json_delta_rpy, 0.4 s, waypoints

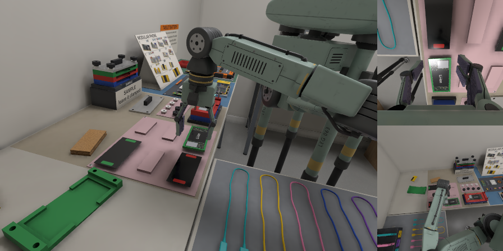R 569 4 79, -1 -1 -100, 73 -69 0, 76. Base. Camera 867 466 381, -45 -76 -46, -88 47 9

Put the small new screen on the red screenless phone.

{"arm": {"position": {"x": 54.6, "y": 64.0, "z": -30.5}, "rotation": {"roll": 0.3, "pitch": -0.5, "yaw": 0.0}}, "base": {"forward": 0.1, "left": -0.1, "turn_left": 0.0}}
